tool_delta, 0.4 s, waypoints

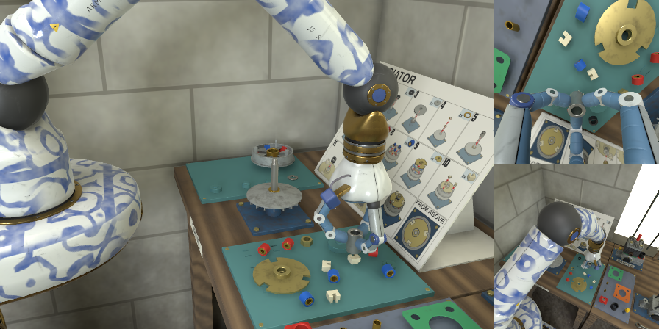R 171 406 623, 0 100 0, -33 0 94, 19, tips 0 -17 132, 15 8 132, -15 8 131. Base. Camera 1265, 0 40 92, 100 0 0

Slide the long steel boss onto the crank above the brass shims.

R520584457500500500485t500505497i492496495m508496495 B500500500
